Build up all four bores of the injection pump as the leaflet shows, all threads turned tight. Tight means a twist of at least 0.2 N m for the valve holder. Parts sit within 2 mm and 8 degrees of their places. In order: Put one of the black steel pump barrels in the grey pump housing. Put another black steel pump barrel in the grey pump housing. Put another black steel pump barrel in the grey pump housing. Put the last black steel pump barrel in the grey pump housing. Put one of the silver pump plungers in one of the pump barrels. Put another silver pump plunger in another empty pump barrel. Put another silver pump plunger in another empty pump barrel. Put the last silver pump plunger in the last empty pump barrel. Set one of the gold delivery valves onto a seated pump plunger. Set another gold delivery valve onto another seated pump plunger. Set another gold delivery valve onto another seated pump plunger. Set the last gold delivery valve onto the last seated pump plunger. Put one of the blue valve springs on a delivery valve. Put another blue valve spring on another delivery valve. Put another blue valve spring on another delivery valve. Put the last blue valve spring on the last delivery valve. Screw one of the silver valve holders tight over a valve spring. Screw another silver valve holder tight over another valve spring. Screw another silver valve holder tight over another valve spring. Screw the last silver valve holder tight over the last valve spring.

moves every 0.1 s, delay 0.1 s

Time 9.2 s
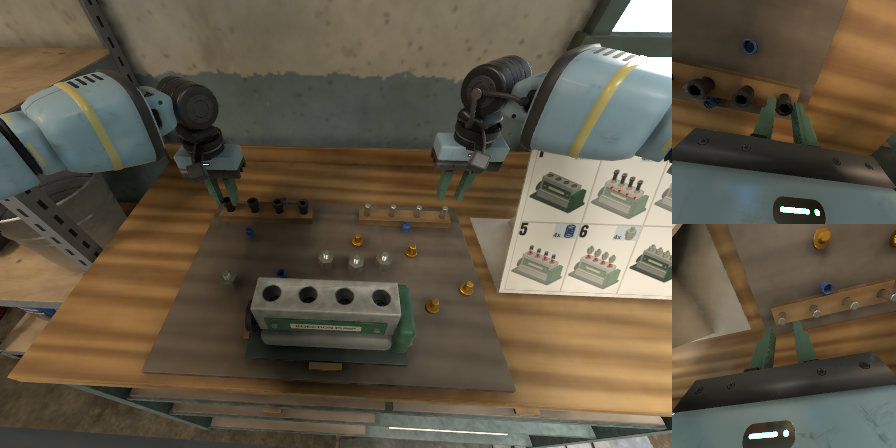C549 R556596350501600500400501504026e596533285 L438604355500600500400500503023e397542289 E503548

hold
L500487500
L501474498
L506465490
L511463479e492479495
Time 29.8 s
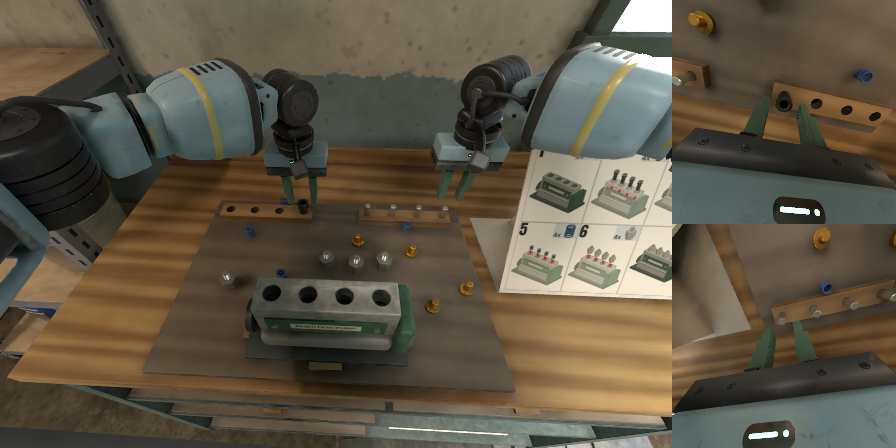C549 R556596350501600500400501504026e596533285 L479602353500600500400500502038e425540298 E503548

L500505500
L500502500
hold
L500500499500500500462
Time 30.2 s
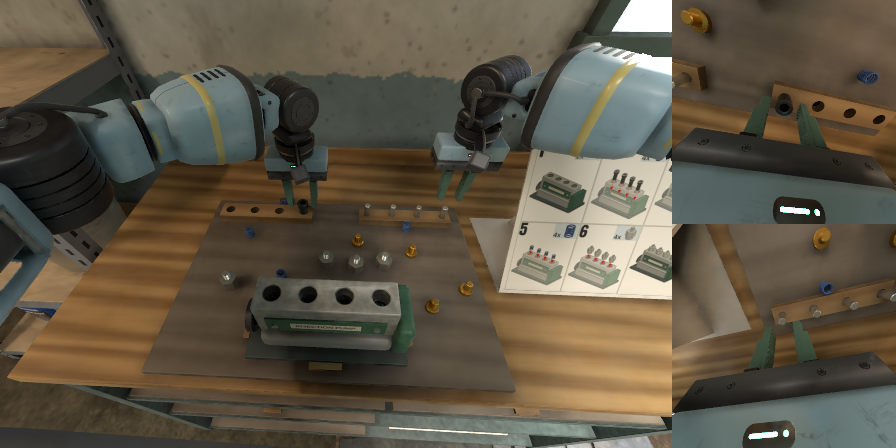C549 R556596350501600500400501504026e596533285 L479604353500600500400500502038e425541298 E503548

hold
L500500500
hold
hold
hold
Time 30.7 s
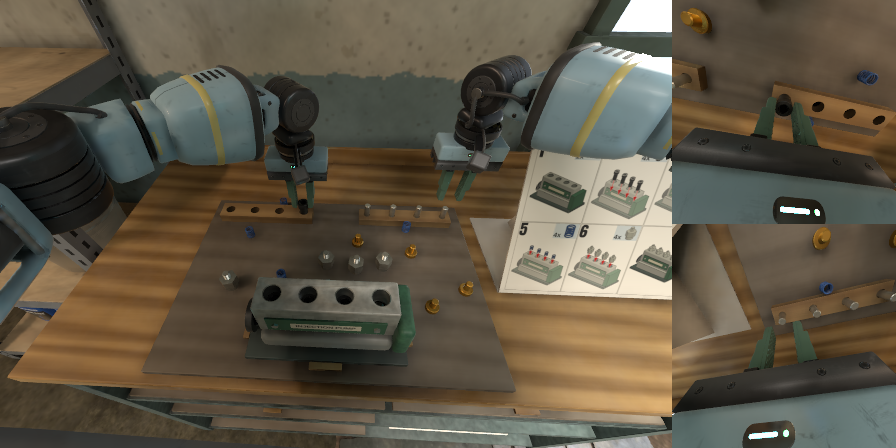C549 R556596350501600500400501504026e596533285 L479604353500600500400500502023e425541298 E503548

L500488500
L501474499
L504463492e498477499
L509460482
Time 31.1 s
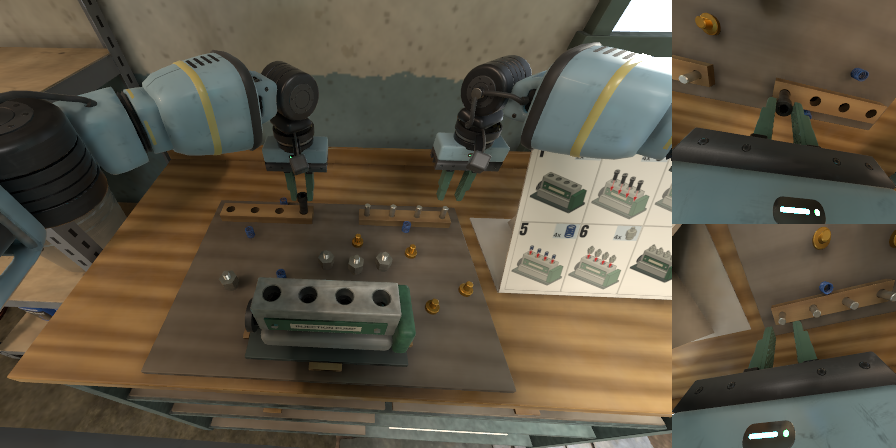C549 R556596350501600500400501504026e596533285 L479597352500600500400500502023e425539298 E503548

L515464472
L519472464
L520477460
L522480458e499484498
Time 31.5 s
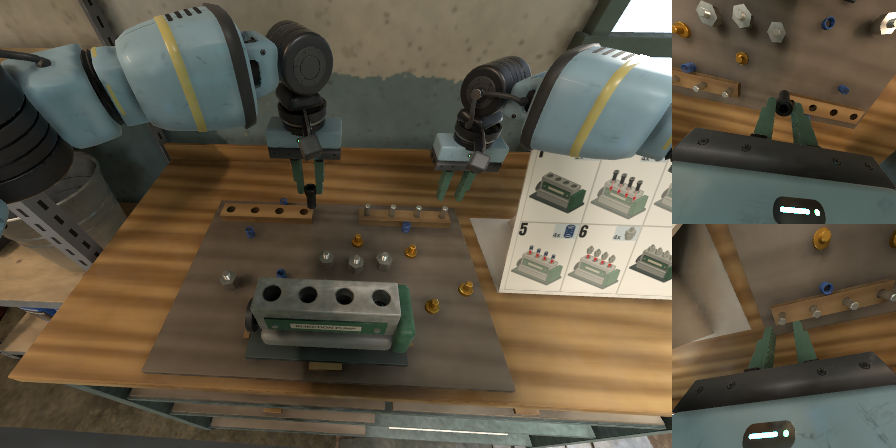C549 R556596350501600500400501504026e595533285 L488582337500600500400500502023e422528296 E503548

L522483457e502485497
L523486456e505488498
L523488456e508488498
L523488456
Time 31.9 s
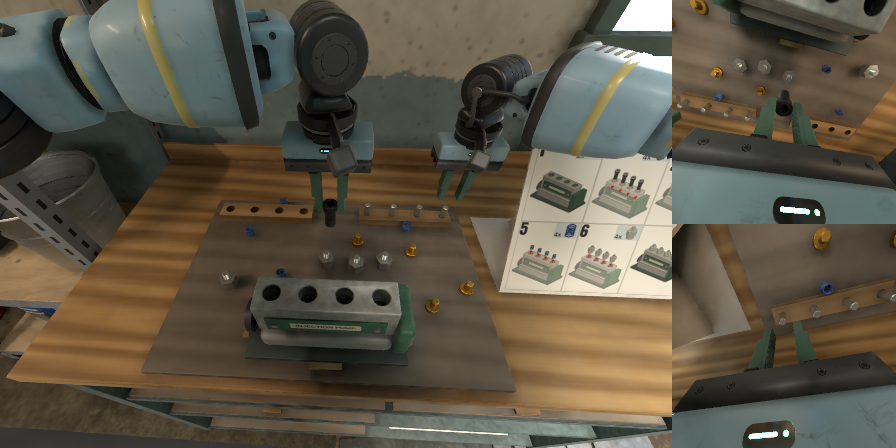C549 R556595350501600500400501504026e596533285 L496575321500600501400500502023e423523295 E503548

L522491456
L523491456
L523495456
L522497458e520490498
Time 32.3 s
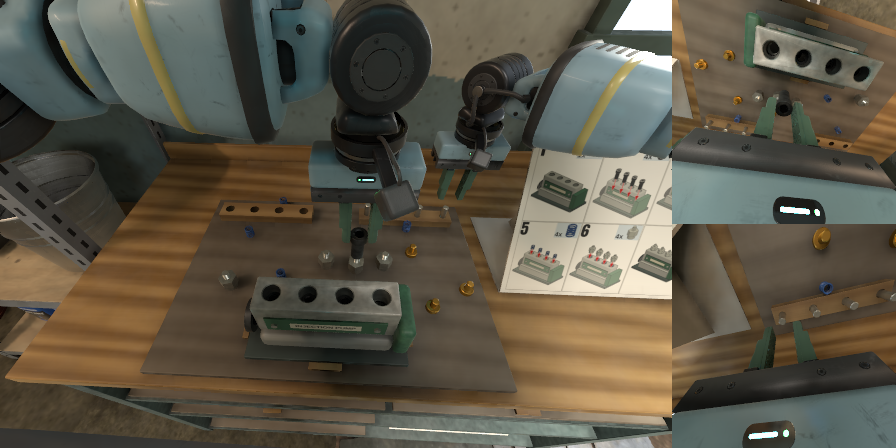C549 R556595350501600500400501504026e596532285 L507571302500600501400500502023e428518294 E503548

L517501468
L511505479
L505506490
hold
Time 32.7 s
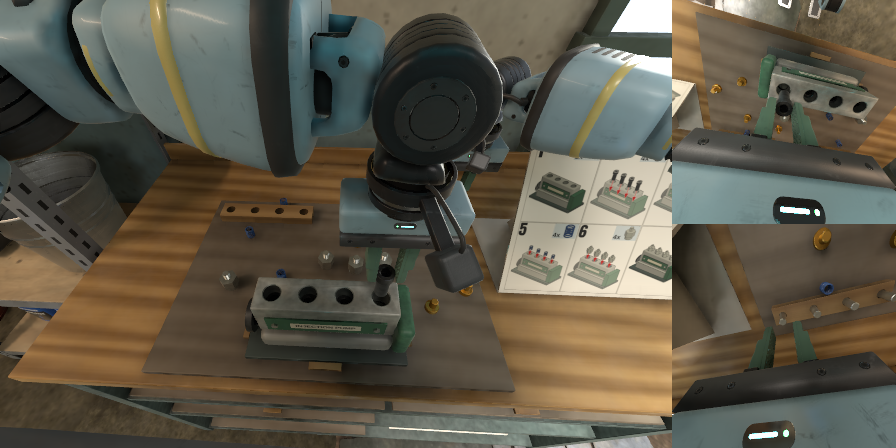C549 R556596350501600500400501504026e595533285 L513573290499600500400499502023e436516294 E503548

hold
hold
R501511500 L500505500
R502521501 L500510500
R502522501 L500515500
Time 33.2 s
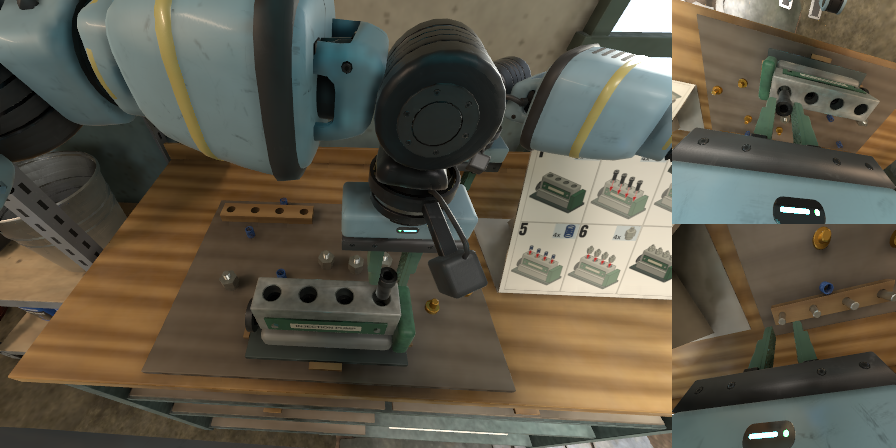C549 R556597351501600500400501504026e596534285 L513574290500600500400500502023e436517295 E503548

R500516500 L500516500
R500509500 L500517500
R500503500 L500516500
L500514500
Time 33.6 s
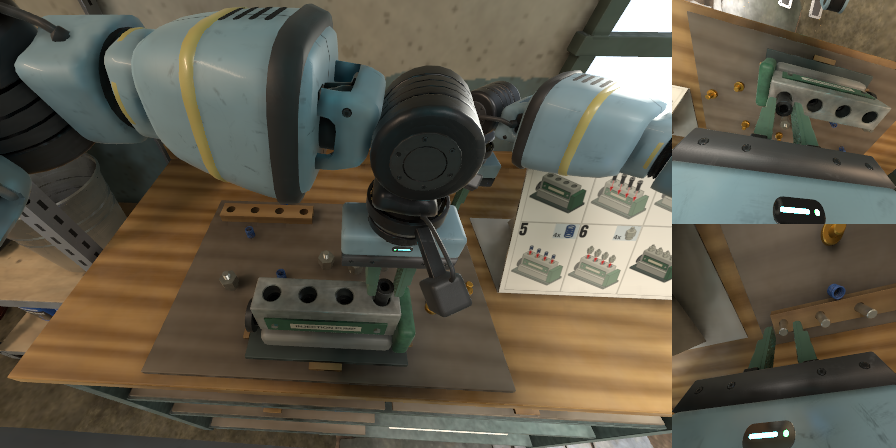C549 R557605351501600500400501504026e595537285 L514582290500600500400500502023e437522296 E503548

L500511500
L500506500
hold
hold
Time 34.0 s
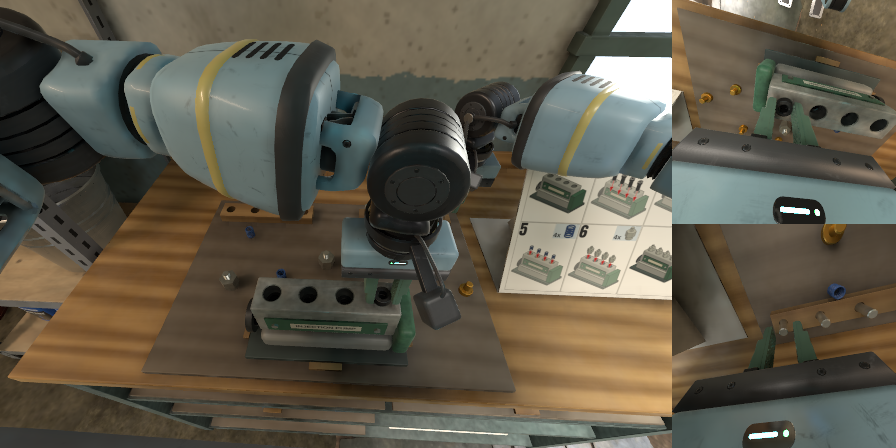C549 R557605351501600500400501504026e595537285 L513586290500600500400500502023e437523296 E503548

hold
R500500500500500500474 L500499500499500500510
hold
L500500500500500500500
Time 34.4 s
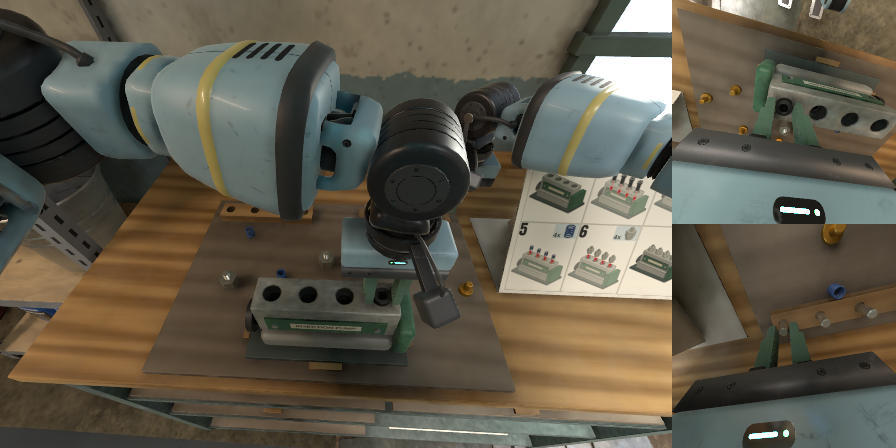C549 R557605351501600500400501504011e595537285 L513586290499600500400500502032e437523296 E503548

hold
hold
hold
R500487500 L491490501
R499474498 L481480504e478488497
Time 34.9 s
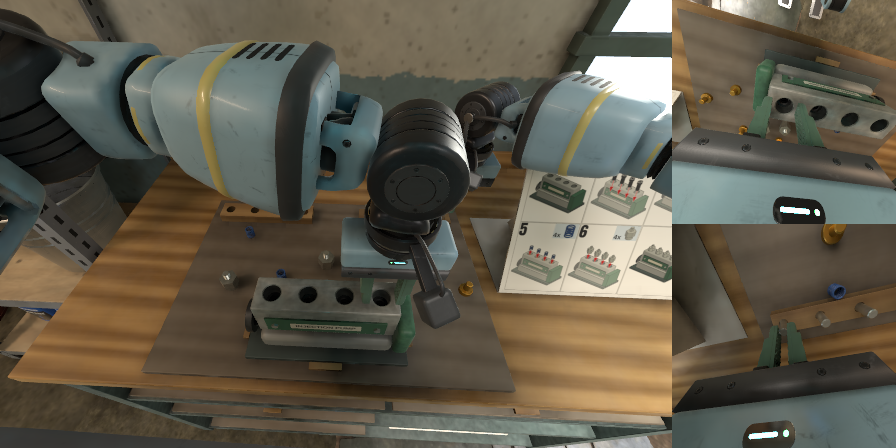C549 R557604351501600500400501504010e595537285 L513585290499600500400499502033e437523296 E503548

R493464490 L466478506e465487495
R486463480 L454483508e454491493
R480467472 L449486510
R475475465 L448488510
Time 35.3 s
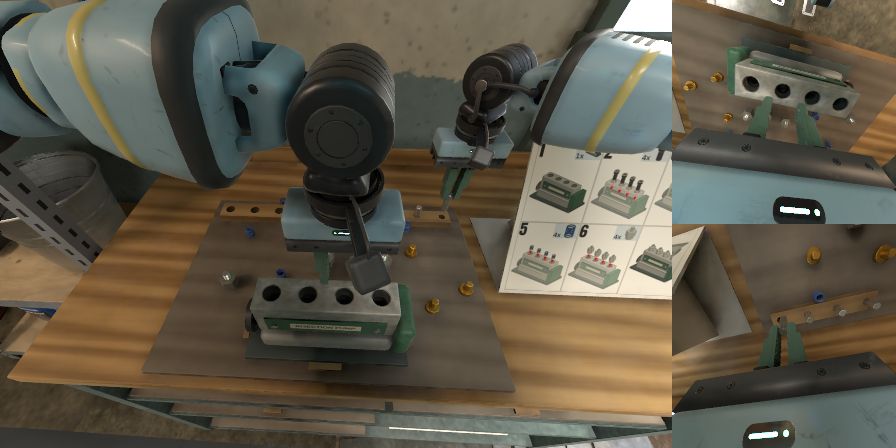C549 R553589345501600501400501504010e598530283 L497576293500600500400500502033e422519294 E503548

R473480462 L448490510
R472482461e504483493 L448492510
R471484460 L447493510e451502477
R471485459 L447493510
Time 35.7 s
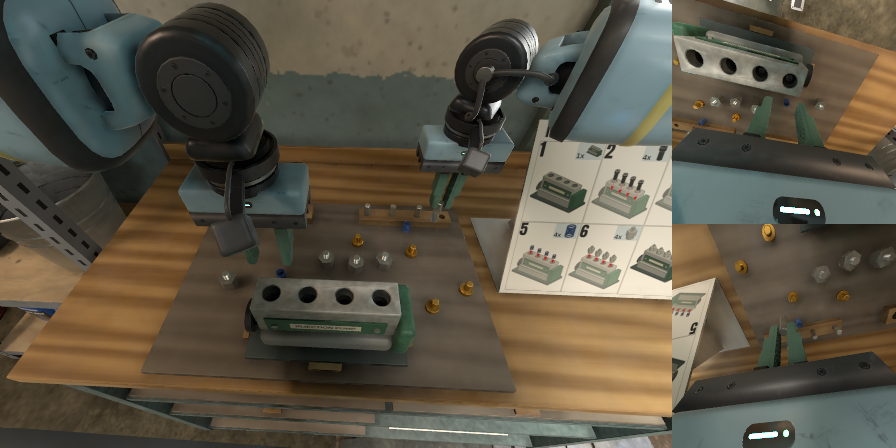C549 R541580328501600501400501504010e601523280 L474572296500600500400500502033e400520287 E503548

R471487459 L448494510
R472489459 L448495510
R471489459 L448495510
R471490459e487486502 L450495510e468507470
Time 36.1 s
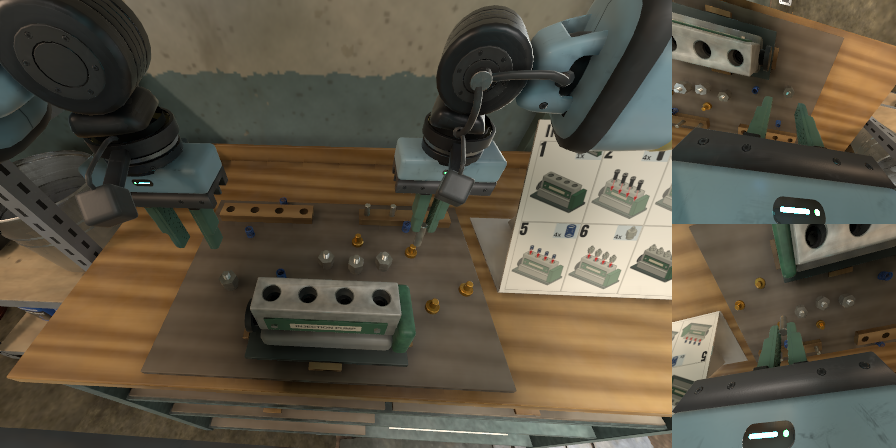C549 R527574308500600501400500504010e598516279 L448569301500600499400500503033e377524272 E503548

R471492460e484485502 L458496508e476504475
R473494462 L470497506501500501500
R480499470 L484499503
R487503481 L495499502
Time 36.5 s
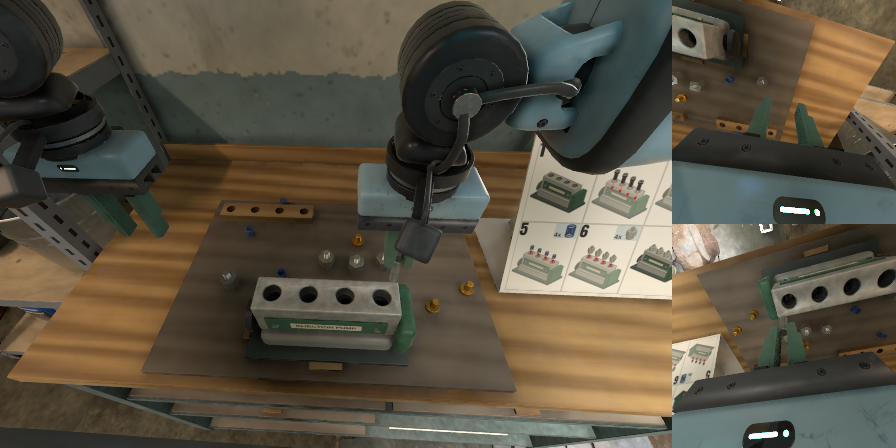C549 R516572294500600501400500504010e593511280 L435568303500600500400500503033e370526264 E503548

R493504491
hold
R500500500
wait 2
R500505501
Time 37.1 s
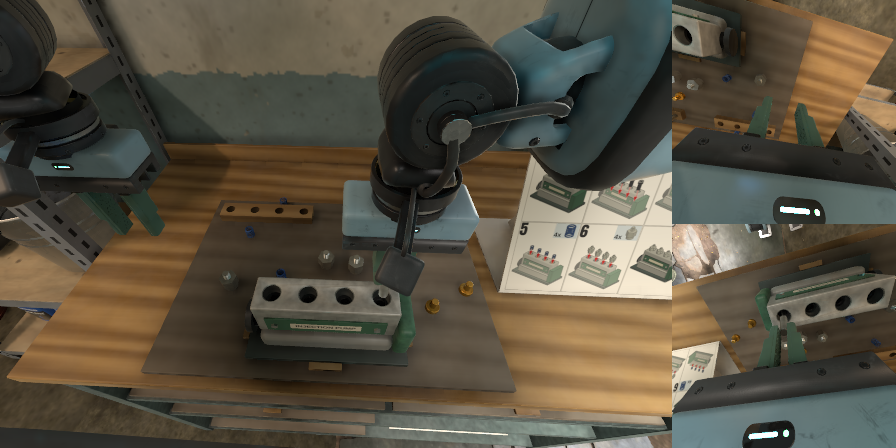C549 R514573290500600501400500504010e590511281 L434568304500600500400500503033e369526263 E503548

R499510501
R499514500
R500516500
R500517500
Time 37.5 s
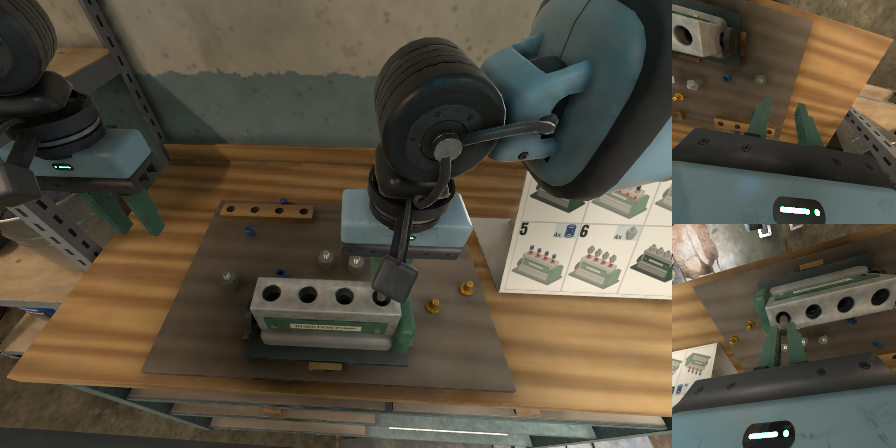C549 R514577290500600501400500504010e589513282 L434568304500600500400500503033e369526263 E503548

R500516500e497506503
R500514500e499504502
R500510499e500502501
R500505500
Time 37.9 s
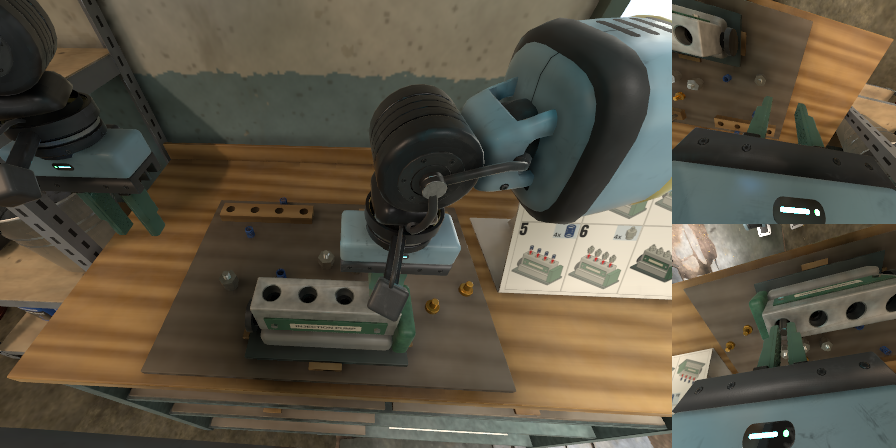C549 R514584290500600501400500504010e589516284 L434568304500600500400500502033e369526264 E503548

R500502500
hold
hold
R500500500500500500512
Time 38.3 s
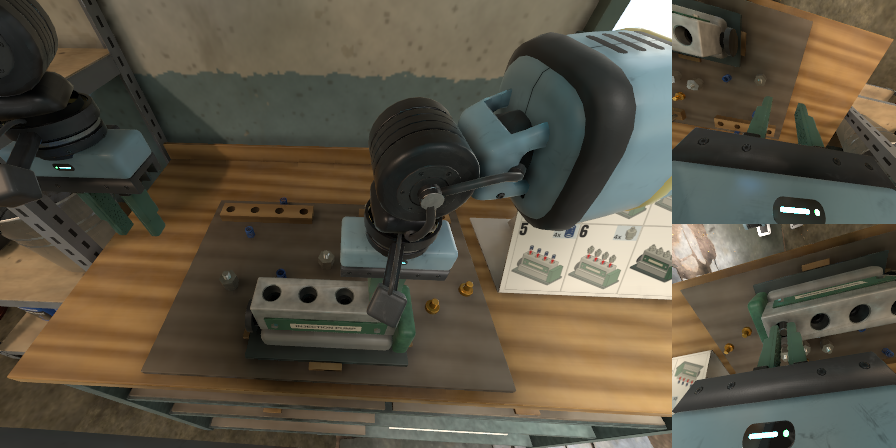C549 R514585290500600501400500504010e589516284 L434568304500600500400500503033e369526264 E503548

hold
hold
hold
hold
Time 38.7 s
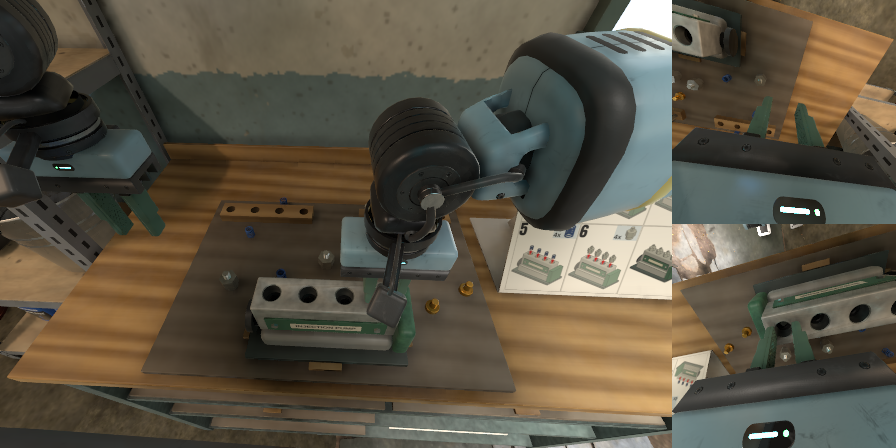C549 R514585290500600501400500504022e589516284 L434568304500600500400500503033e369526264 E503548

hold
hold
R505493511500500500503
R511487523
R518490537
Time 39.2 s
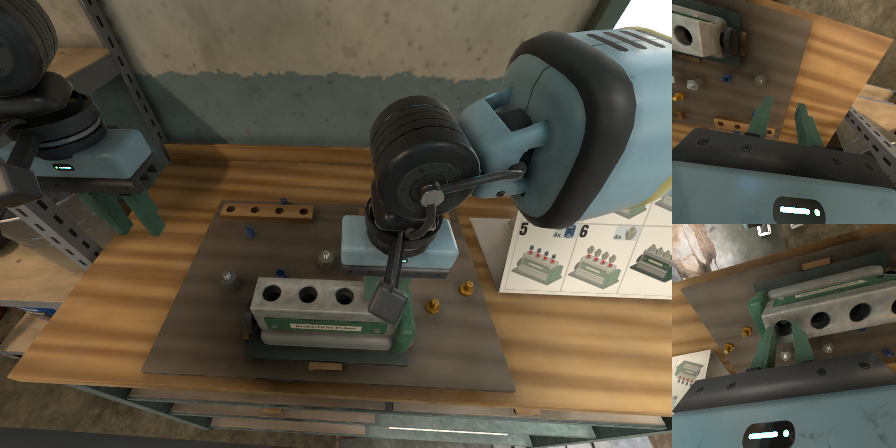C549 R514584292500600501400500504025e590516284 L434568304500600500400500502033e369526264 E503548

R522498546
R524503550e508508499
R524505550
R524506550
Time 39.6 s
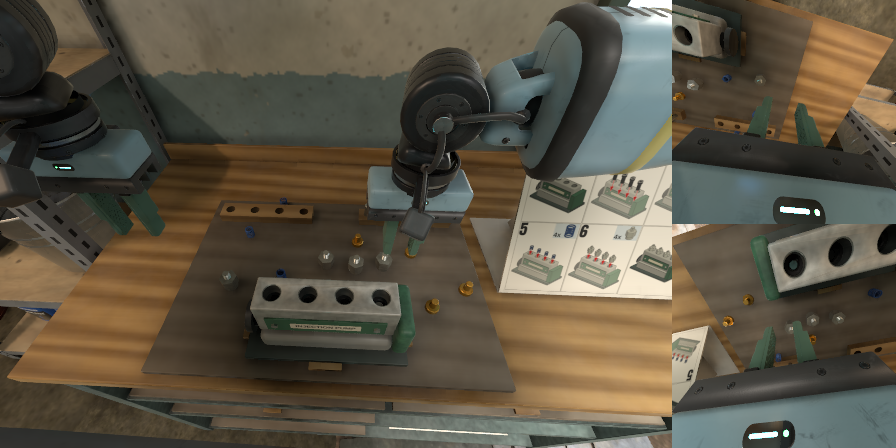C549 R523582310500600500400500504025e594519282 L434568304500600500400500502033e369526263 E503548

R524509550
R523512550
R523515549e489512508
R522519548
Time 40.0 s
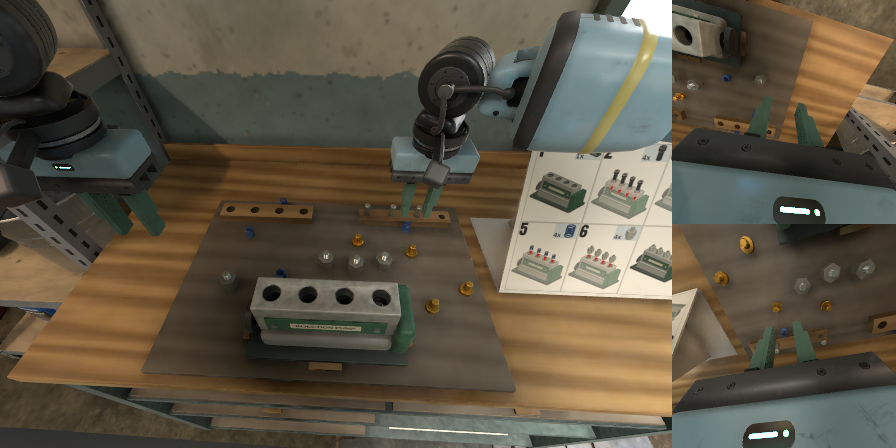C549 R534586332500600500400500504025e594525284 L434568304499600500400499502033e369526264 E503548

R520523543
R514526531
R508525518
R502515507
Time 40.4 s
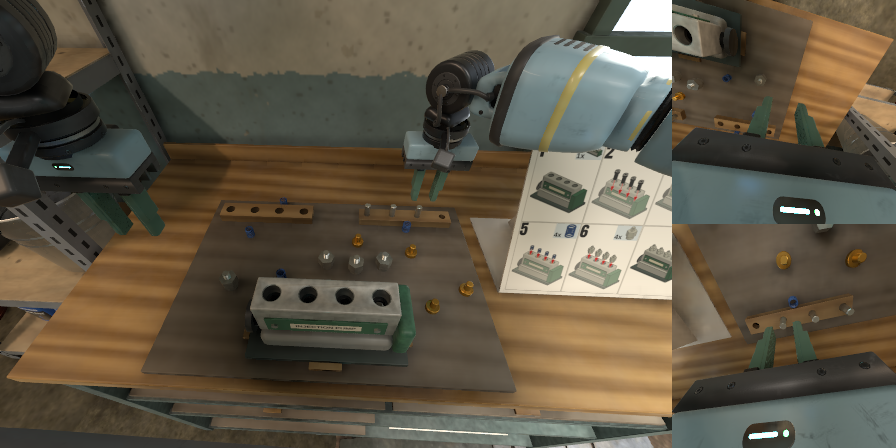C549 R543597350501600499400501504025e587534288 L434568303499600500400499502033e369526263 E503548

R500505502
hold
hold
R500507500
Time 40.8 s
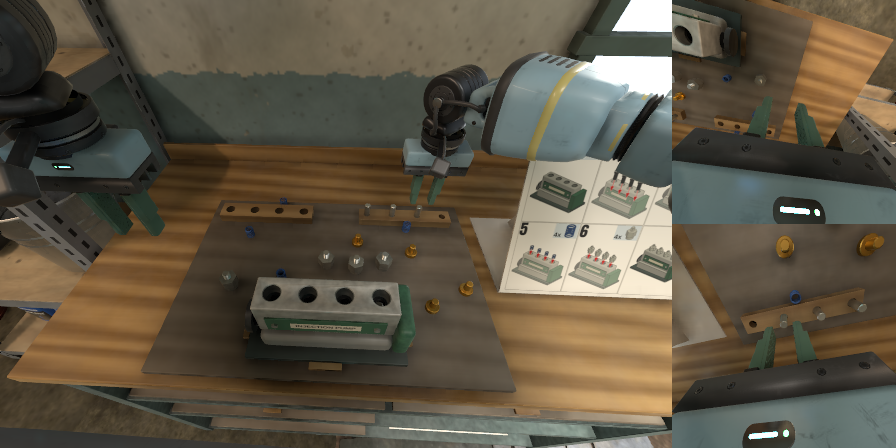C549 R543599351501600500400501504025e586534289 L434568304500600500400500503033e369526264 E503548

R500513500
R500513499500500499500
R499509500
R499505500
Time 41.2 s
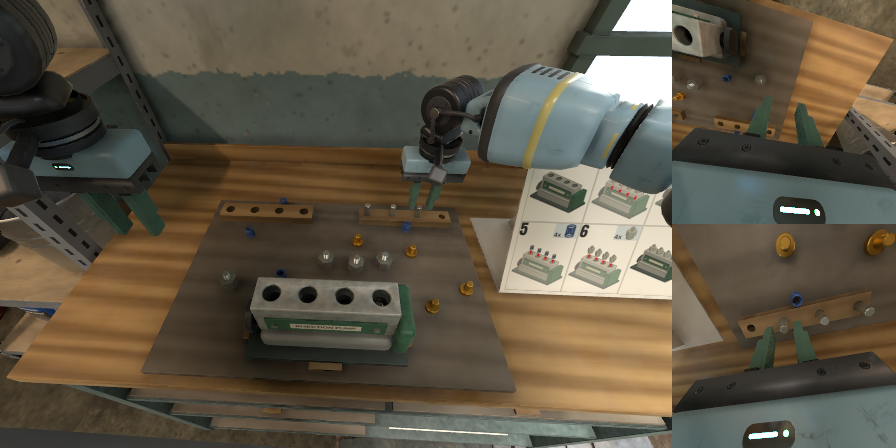C549 R543604351502600500400502504025e586537289 L434568304500600500400500502033e369526263 E503548

R500502500
hold
R500500500500500500474
hold
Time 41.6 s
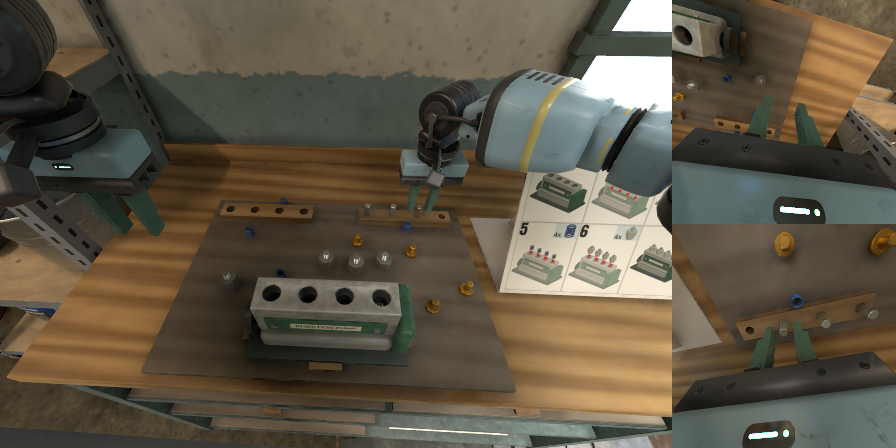C549 R543605351502600500400502504025e586537289 L434568304500600500400500503033e369526264 E503548

hold
hold
hold
hold
R500487500
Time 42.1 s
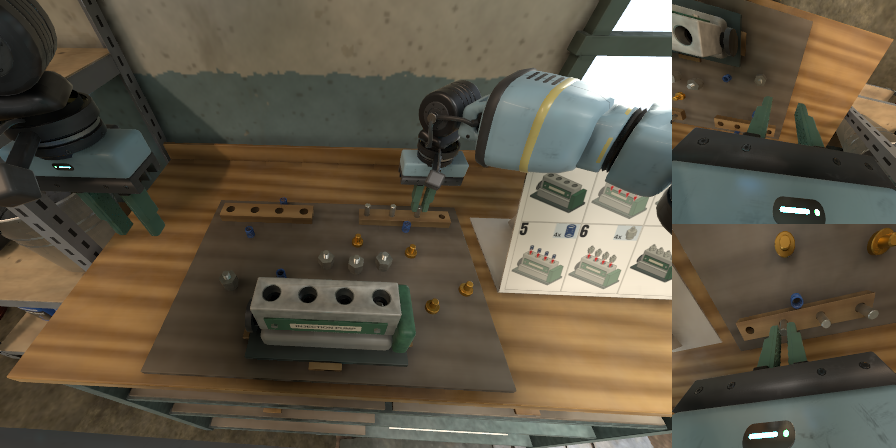C549 R543605351502600500400502504010e586537289 L434568304500600500400500502033e369526264 E503548

R499474499
R494463492
R488461482
R482464473e508474493
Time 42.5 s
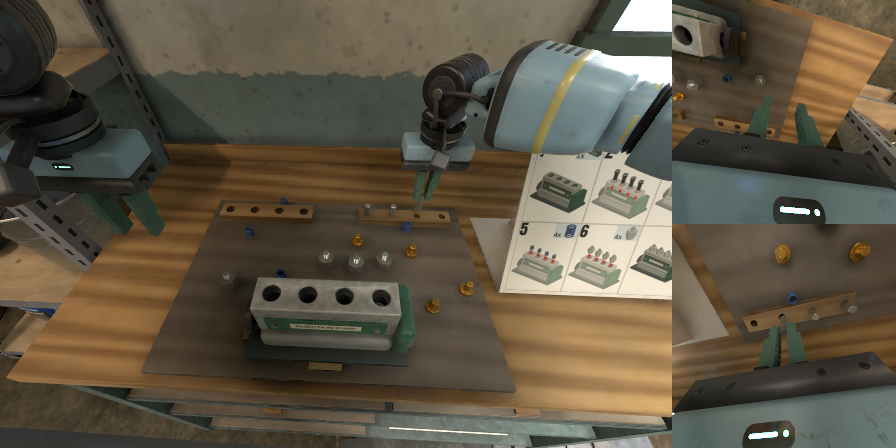C549 R541593349502600500400502504010e587532288 L434568304500600500400500502033e369526263 E503548

R477471466
R474478462
R473481460
R472484459
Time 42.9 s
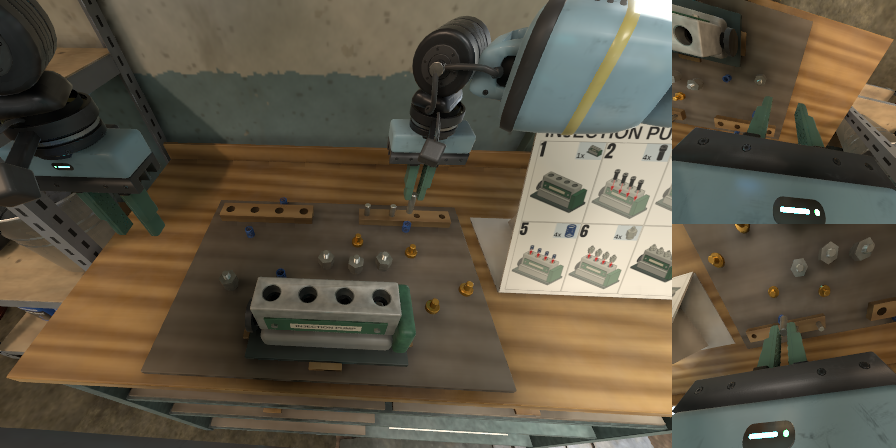C549 R531581334502600501400502504010e590523285 L434568303500600500400500503033e369526264 E503548

R472486459
R472487459e495485497
R471489458499500501500e492485498
R471491458e488488500
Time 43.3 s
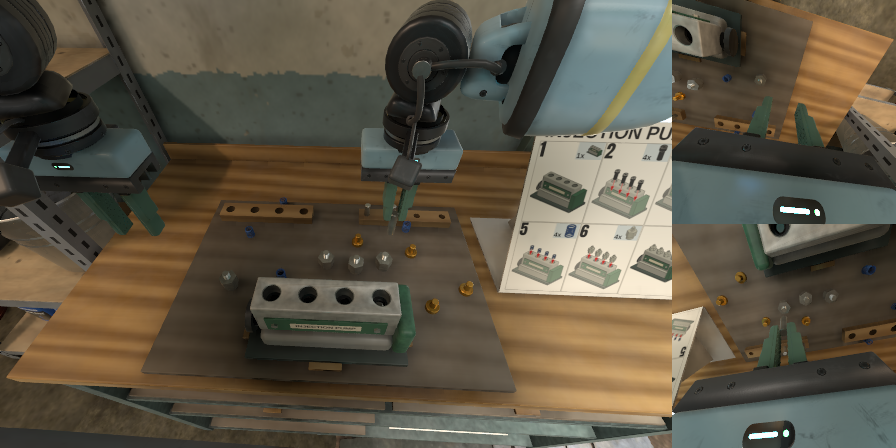C549 R519575316501600501400501504010e589517284 L434568304500600500400500502033e369526264 E503548

R471492458e485489501
R472494459e483489501
R473497461e481489501
R479502470
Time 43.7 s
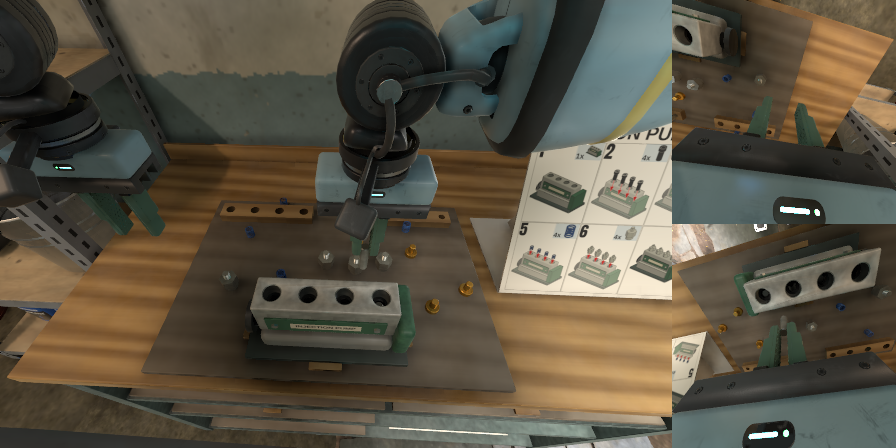C549 R506572298501600501400501504010e583511284 L434568304499600500400499503033e369526264 E503548

R487505481
R494505491
hold
hold
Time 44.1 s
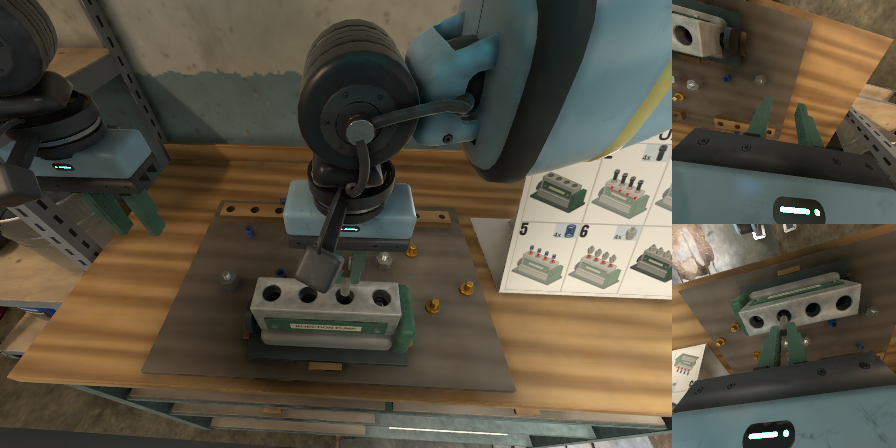C549 R501573291500600501400500504010e577510285 L434568304500600500400500503033e369526264 E503548

hold
R500504500
R500510500
R500514500
R500516500
